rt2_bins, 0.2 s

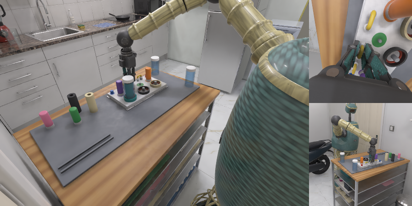R 798 -230 74, 0 0 -100, -99 15 0, 17. Base. Camera 168 403 546, 47 -65 -60, -82 -57 -2

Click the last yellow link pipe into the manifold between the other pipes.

0 128 128 124 128 128 128 255 128 128 128
